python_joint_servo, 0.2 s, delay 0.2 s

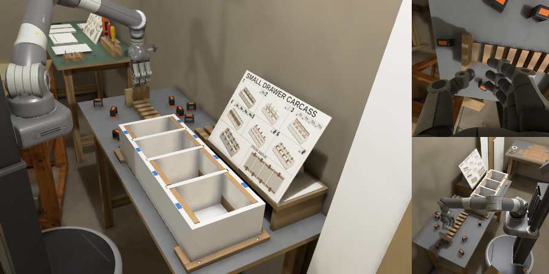R joints -54 50 -59 92 28 78 63, 633 172 166, 1 5 -100, -21 -98 -5, 23, tips 0 -24 176, 30 22 178, 0 22 178, -30 22 178. Torso joints 763. Base. Camera -378 -1221 835, 64 58 -50, 69 -72 5
arm.servo_j([-0.947, 0.877, -1.030, 1.600, 0.482, 1.361, 1.094])
arm.gripper.move(0.023)
arm.move_thumb(0.000, -0.024, 0.176)
arm.move_index(0.030, 0.022, 0.178)
arm.move_middle(0.000, 0.022, 0.178)
arm.move_ring(-0.030, 0.022, 0.178)
torso.move(0.763)
base.move(0.000, 0.000, 0.000)

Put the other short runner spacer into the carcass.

arm.servo_j([-0.950, 0.976, -1.021, 1.457, 0.504, 1.406, 1.252])
arm.move_thumb(0.000, -0.024, 0.175)
